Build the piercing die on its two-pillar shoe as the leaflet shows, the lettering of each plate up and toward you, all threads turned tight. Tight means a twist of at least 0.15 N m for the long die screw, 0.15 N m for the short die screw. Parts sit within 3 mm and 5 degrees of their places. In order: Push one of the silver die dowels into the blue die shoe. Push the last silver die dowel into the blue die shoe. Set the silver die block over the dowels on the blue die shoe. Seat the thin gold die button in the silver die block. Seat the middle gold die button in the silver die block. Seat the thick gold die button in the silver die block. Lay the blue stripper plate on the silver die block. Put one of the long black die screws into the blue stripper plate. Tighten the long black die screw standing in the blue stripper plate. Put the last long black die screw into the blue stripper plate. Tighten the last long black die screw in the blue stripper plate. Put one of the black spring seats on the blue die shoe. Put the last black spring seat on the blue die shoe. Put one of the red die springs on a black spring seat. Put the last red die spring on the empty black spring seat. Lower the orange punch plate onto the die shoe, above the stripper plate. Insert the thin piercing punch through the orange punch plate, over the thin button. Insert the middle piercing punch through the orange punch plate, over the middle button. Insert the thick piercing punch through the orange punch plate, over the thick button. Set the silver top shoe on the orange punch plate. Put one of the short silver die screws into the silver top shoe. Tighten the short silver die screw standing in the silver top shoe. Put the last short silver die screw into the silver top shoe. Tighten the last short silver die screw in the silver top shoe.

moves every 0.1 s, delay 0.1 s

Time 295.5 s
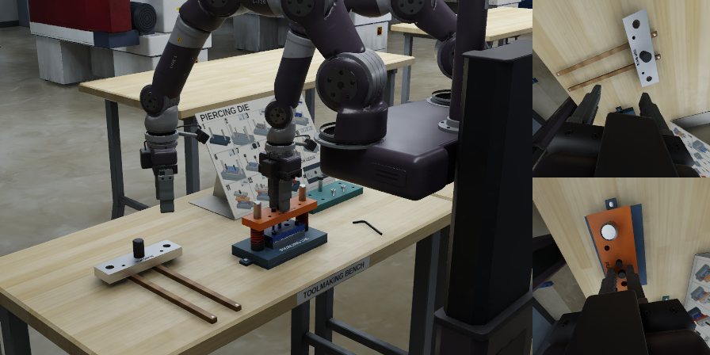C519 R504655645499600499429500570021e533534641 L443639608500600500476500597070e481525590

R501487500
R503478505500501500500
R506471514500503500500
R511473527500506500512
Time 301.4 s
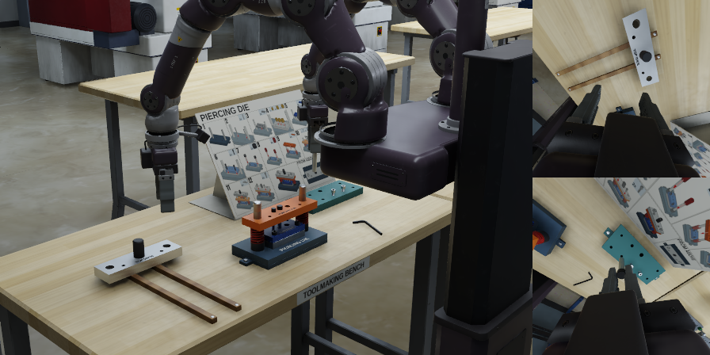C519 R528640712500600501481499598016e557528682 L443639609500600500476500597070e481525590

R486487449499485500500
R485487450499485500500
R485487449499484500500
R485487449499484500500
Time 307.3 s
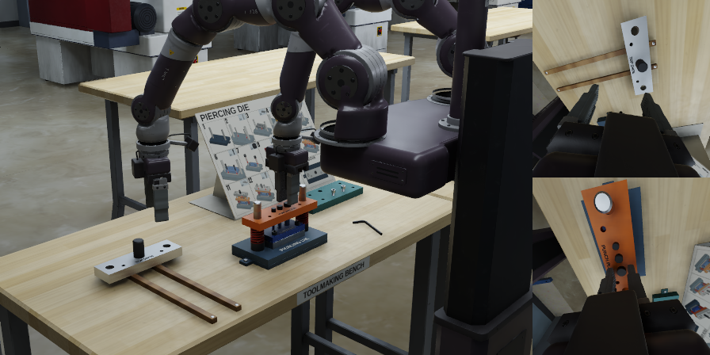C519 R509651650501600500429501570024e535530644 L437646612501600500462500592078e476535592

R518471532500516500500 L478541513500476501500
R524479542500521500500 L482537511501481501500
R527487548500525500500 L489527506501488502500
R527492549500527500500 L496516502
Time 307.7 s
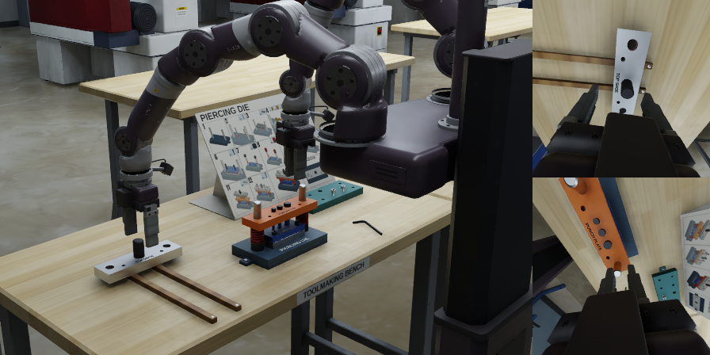C519 R515640662500600500446501584024e543519652 L427664617502600500433501575078e469556596

R528494550500528500500 L499508501
R528495550501528499500 L500504500500499501500
R527496550501526499500
R527497550501524500500 L501500500
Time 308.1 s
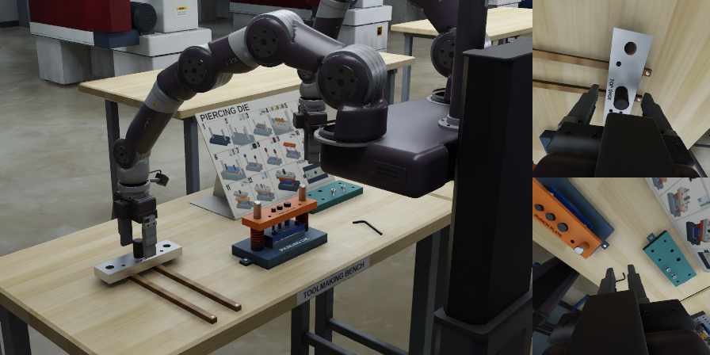C519 R526637683500600499484501599024e552517666 L425670618500600500430500571078e468561596

R526498548501521500500
R524500543501517499500
R518503531501511499500
R511505518501506500500
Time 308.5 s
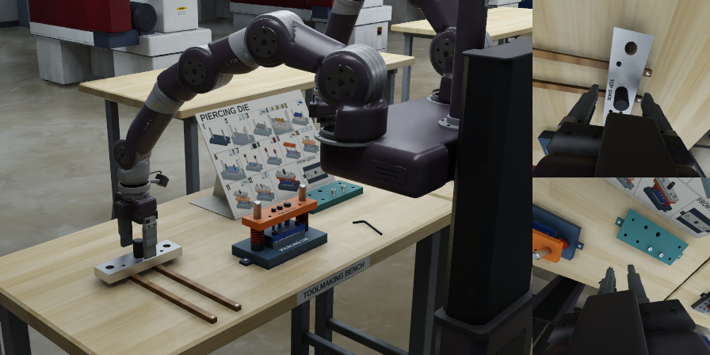C519 R537636703500600499514501599024e560519678 L425670618500600500429500571078e468562596

R506504508
hold
hold
hold
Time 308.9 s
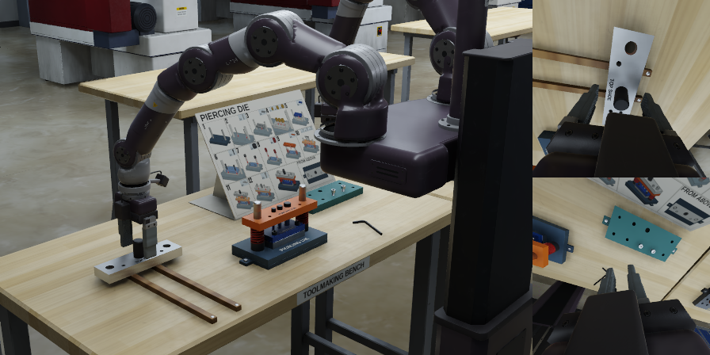C519 R540638708499600500520500598024e562521681 L425670618500600500429500571078e468562596

R501499500
hold
R500499500
hold
hold
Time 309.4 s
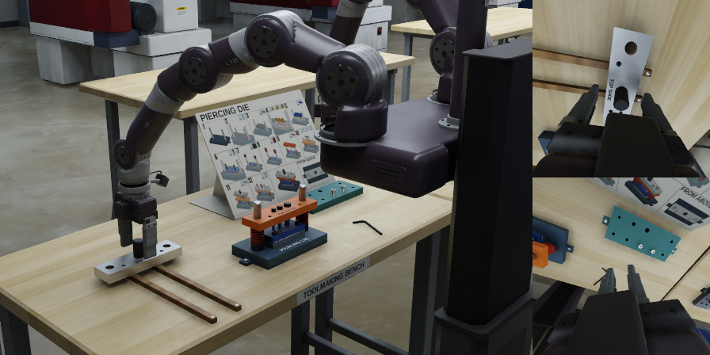C519 R540638709500600500520500598024e562521681 L425670618500600500429500571078e468562596

hold
L501504500
L501510501
L501514500
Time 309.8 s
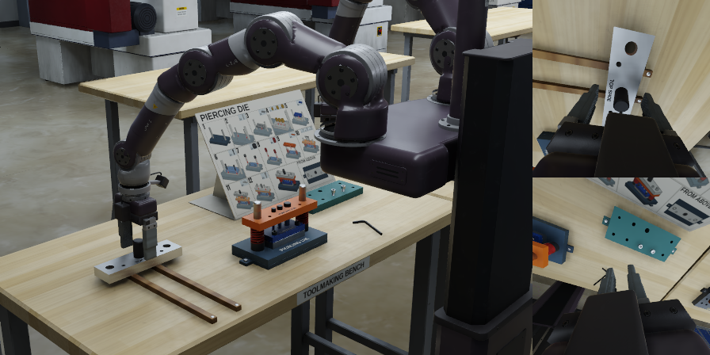C519 R539638709500600500520500598024e562521681 L425671618500600500429500571078e468562596

L501516500
L501513499
L501508499
hold
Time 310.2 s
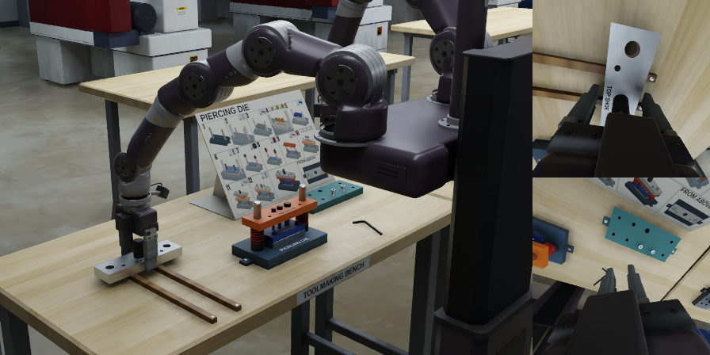C519 R539638709500600500520500598024e562521681 L425678618500600500429500571078e468569596

L501500500
L501499500500500500460
L501499500500500500460
L501499499500500500460
hold
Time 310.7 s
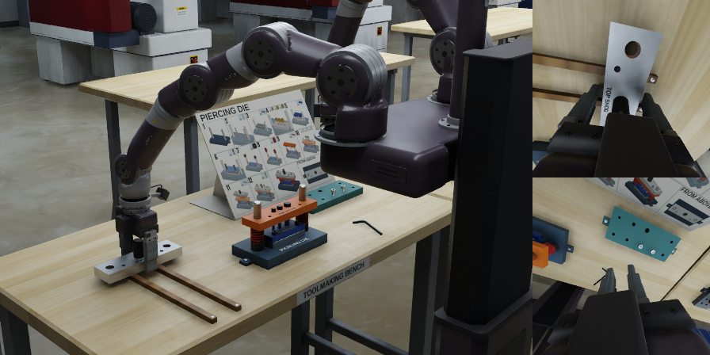C519 R539638709500600500520500598024e562521681 L425678618500600500429500571078e468570596

hold
L502499500500500500460
L502499500500500500490
L501499500500500500490
L501499500500500500490
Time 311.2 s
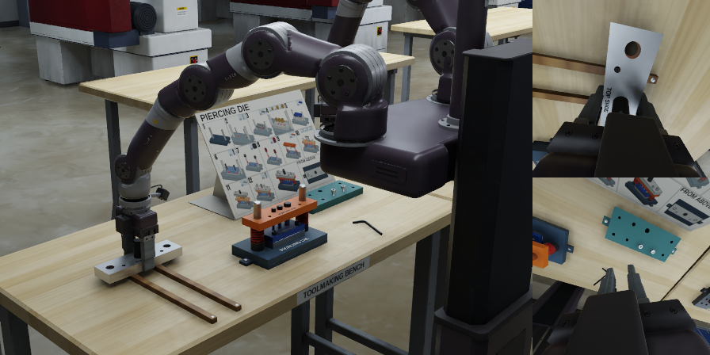C519 R539638708500600500520500598024e562521681 L425678618500600500429500571058e468570596

hold
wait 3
L502490500
L504481501
L513470508
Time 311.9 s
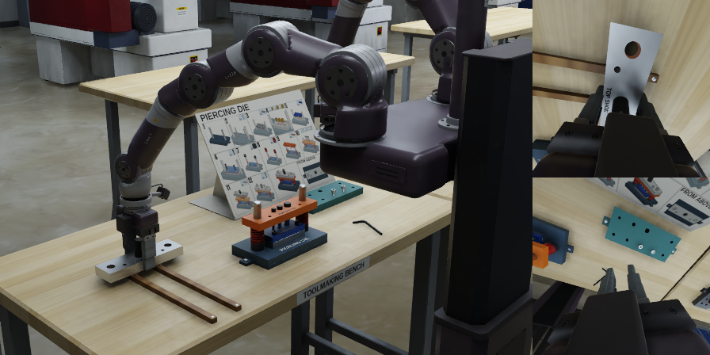C519 R539638709500600500520500598024e562521681 L426677618500600500429501571058e468569596

R502499499500500500500 L527463515
L539465522
L545471526
L547476527
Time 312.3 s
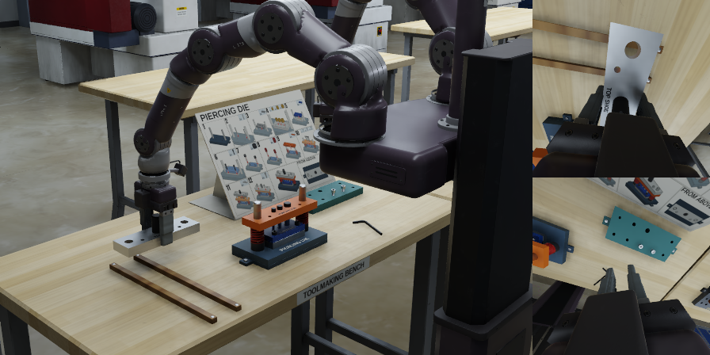C519 R539638708500600500520500598024e562521681 L438664625500600500429500571058e473553601

L547477528
L547477527
L547477527
L547477527
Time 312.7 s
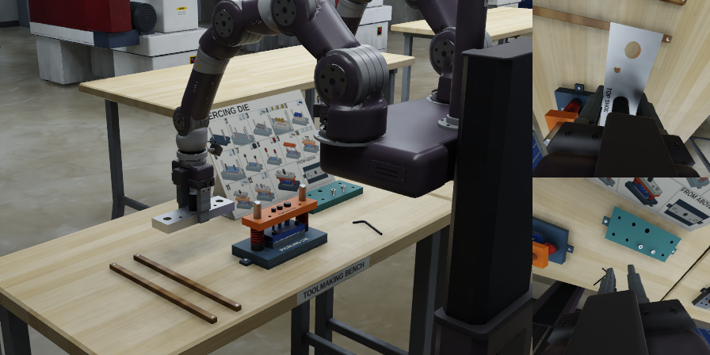C519 R539638709500600500520500598024e562521681 L458656636500600499429500571058e485541608

L548477527501500499500
L547476527
L547477527
L545479526
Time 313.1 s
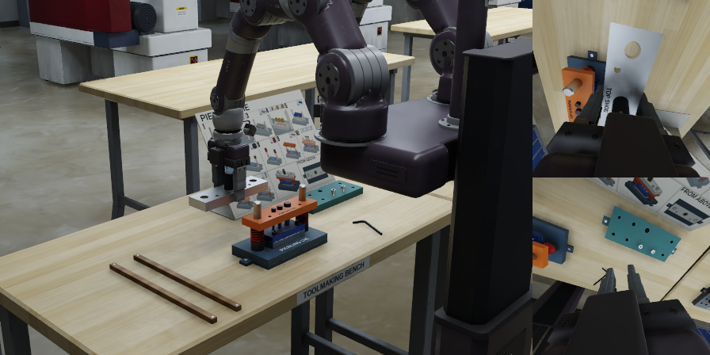C519 R539638709500600500520500598024e562521681 L478647648500600500429500571058e498532615

L540483523
R501499499 L529489516
L517495509
L508498504
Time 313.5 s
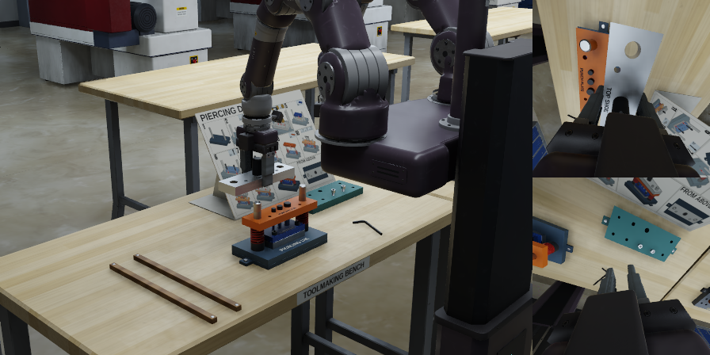C519 R540638709500600500520500598024e562521681 L493643656500600500429500571058e509528619

L504497502
L502496501
hold
hold
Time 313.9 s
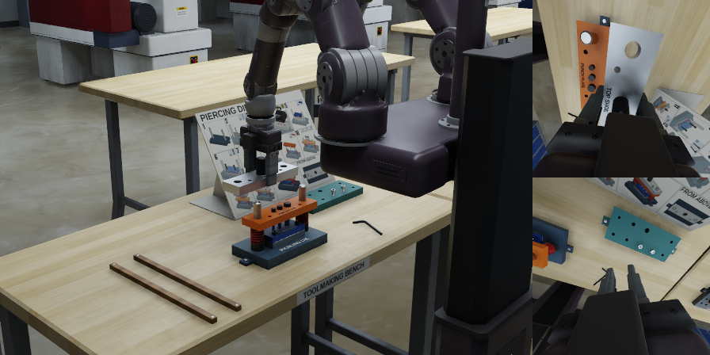C519 R539638709500600500520500598024e562521681 L494643657500600500429500571058e510528620

hold
L500497499
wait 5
L500497498
hold
hold
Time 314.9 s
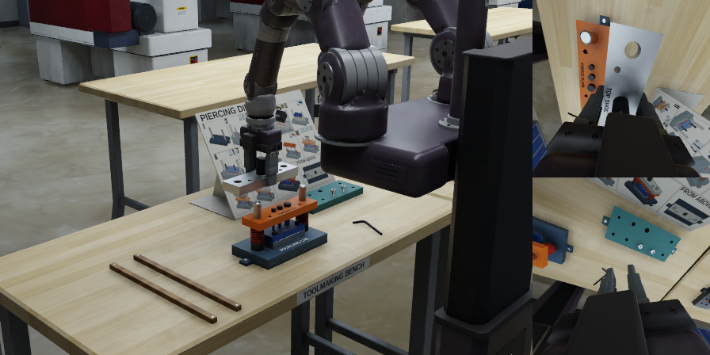C519 R540638709500600500520500598024e562521681 L494643657500600500429500571058e510528620

hold
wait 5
L505497495
L509497490
L514498485500499500500
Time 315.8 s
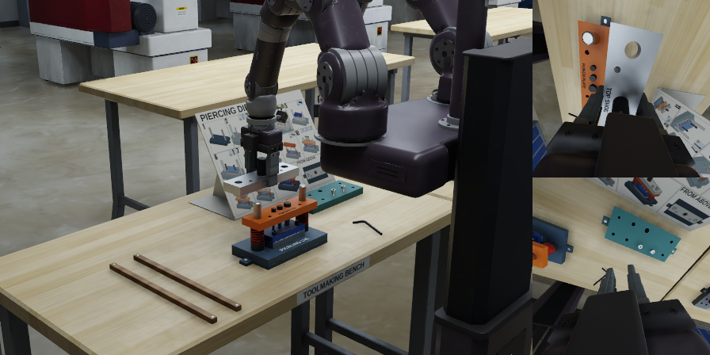C519 R539638709500600500520500598024e562521681 L495643656500600500429500571058e510528620

L518499482
L519499481
L518498481
L514498485499500500500
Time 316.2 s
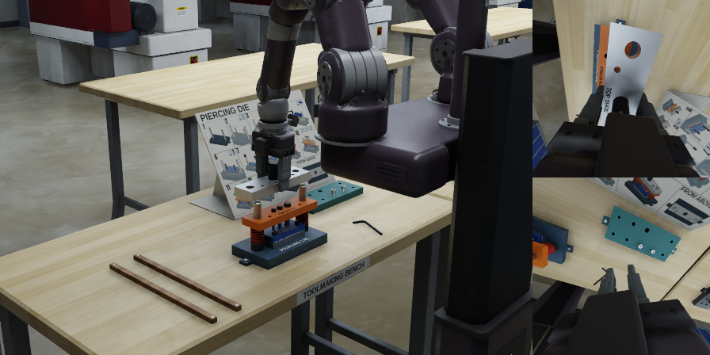C519 R540638709500600500520500598024e562521681 L502644649500600500429500570058e514525617

L510498490
L505499494
L502499497
L500499499
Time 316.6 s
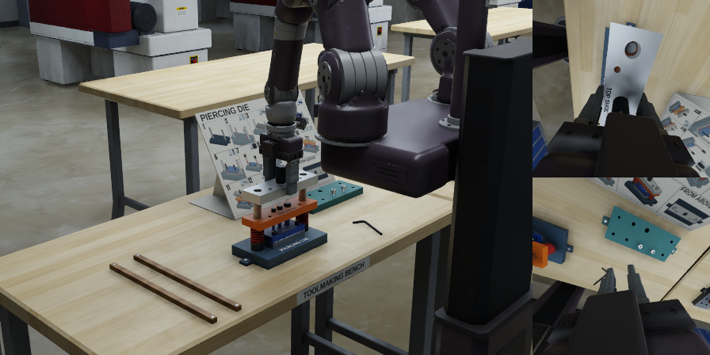C519 R540638709500600500520500598024e562521681 L506644645500600499429501570058e516524616

L500500499
L500502499
L501505499
L501510499
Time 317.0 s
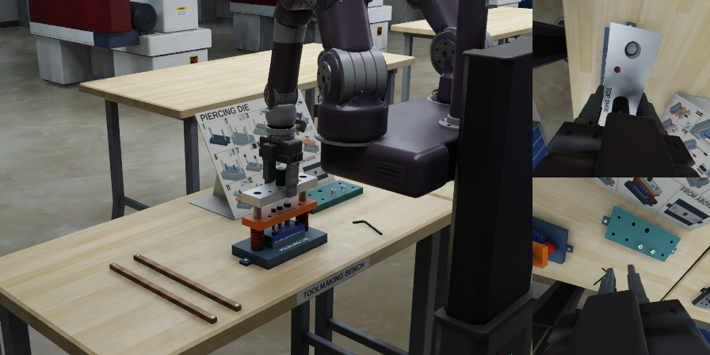C519 R539638709500600500520500598024e562521681 L505646645500600499429501570058e516525617

L501514499
L501514499
L501511499
L501507499
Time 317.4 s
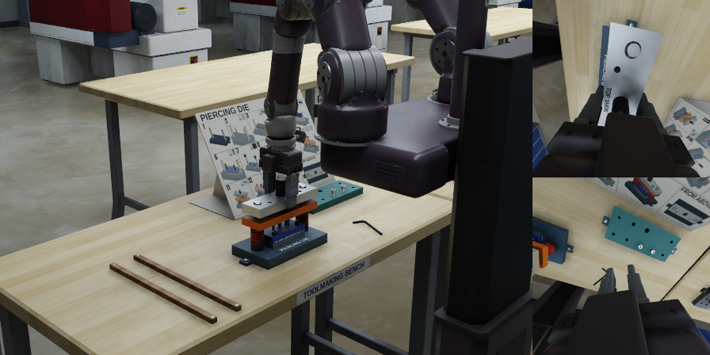C519 R539638709500600500520500598024e562521681 L505653645500600499429501570058e515531619

L501504499
L501501499
hold
hold
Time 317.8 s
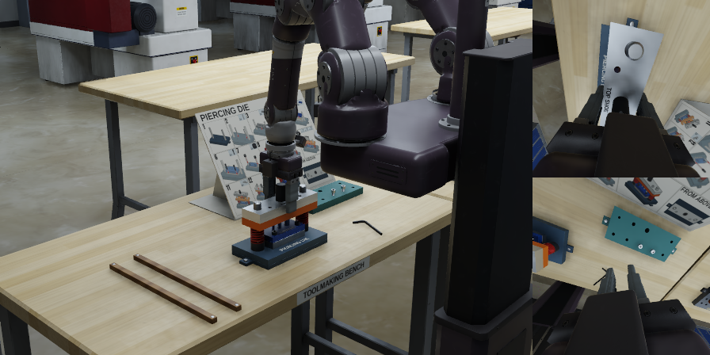C519 R539638709500600500520500598024e562521681 L506655645500600500429500570058e514533620

hold
R502502502 L501501499500500500512
R503507506500500500505 L501499499
R505518512500501500500 L500493499
R506529517500502500500 L500485499e502489493
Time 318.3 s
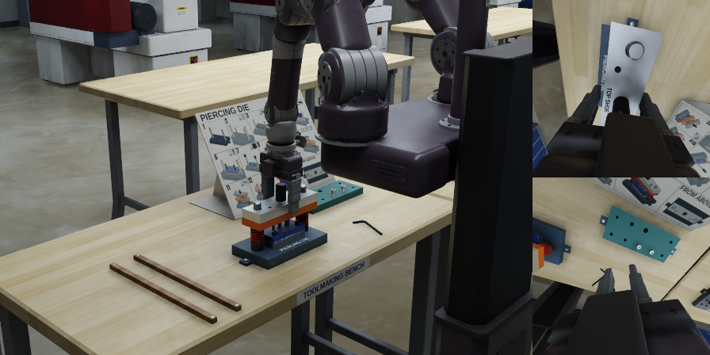C519 R540640711500600500520500598029e562523682 L506655645500600500429500570070e514533621

R507538519500502500500 L500478498e503484490
R507542520501502500500e500523511 L500473498e504480488
R507540518501502500500 L498472496
R506537515500502500500 L494474491500501500500
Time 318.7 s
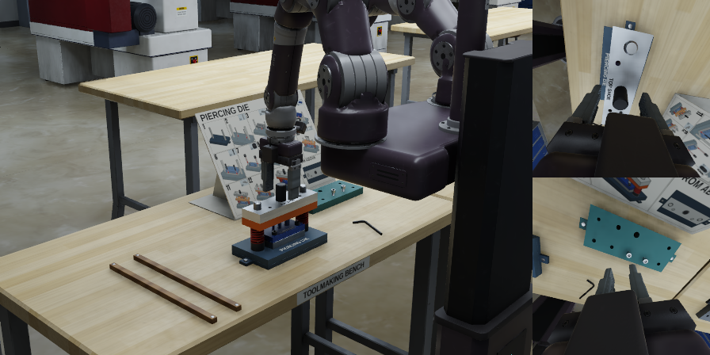C519 R543657719500600500523500597029e562537690 L505645645500600500429500570070e516527616

R503527509 L483479482500503500500
R501516503 L473485473499504500500
R500507499 L466491465499505500500
R500503498 L463496462500507500500
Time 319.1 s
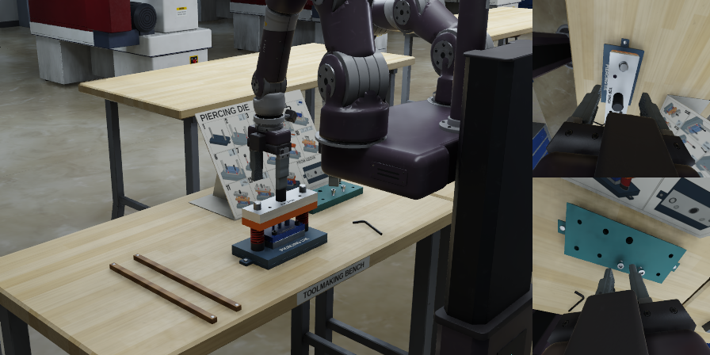C519 R544668723500600499524501597029e562549695 L497637637500600500432500573070e512519609

L462498461500508500500
L461499461499509501500
L462499461499509501500
L462499462499509501500
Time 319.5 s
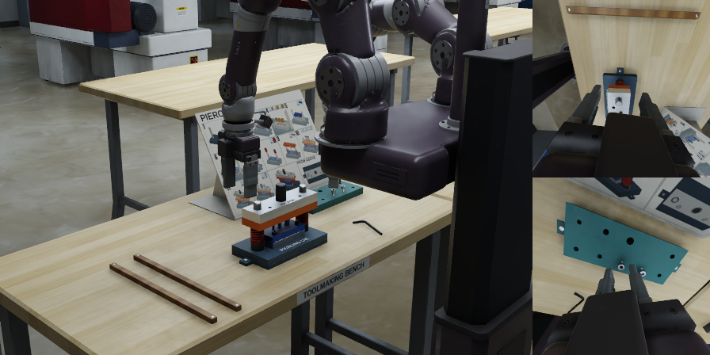C519 R544668723500600499524501597029e562550695 L480637621501600500441500581070e502517600

L461498462499509501500
L461498461499508501500
L462499461499508501500
L462499461500508501500
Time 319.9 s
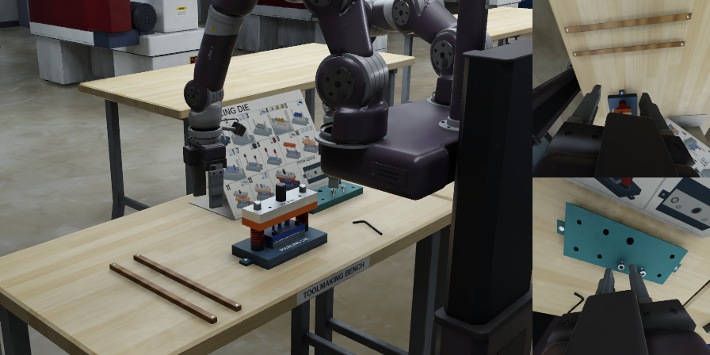C519 R544668723500600499524501597029e562550695 L464636606501600500452500588070e492517590

L465500464500506501500
L469502468499504501500
L478505477499503501500
R501500500 L487506486
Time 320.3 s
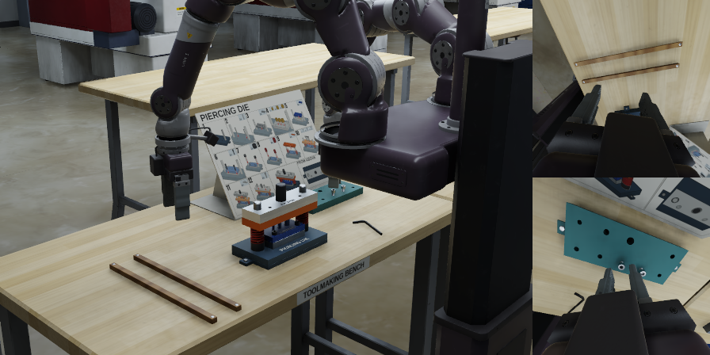C519 R544668723500600500524500597029e562550695 L450637592501600501459500591070e484519581

L494504493
hold
hold
hold
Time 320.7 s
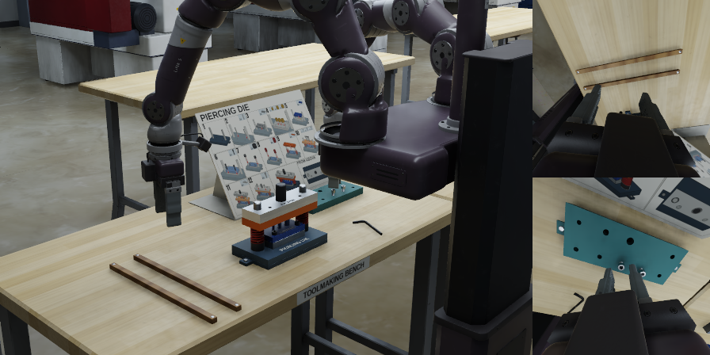C519 R544669723500600499524500597029e562550695 L447638590500600500460500592070e482521579

hold
hold
R500499498 L501499500
L501499501
R501499499
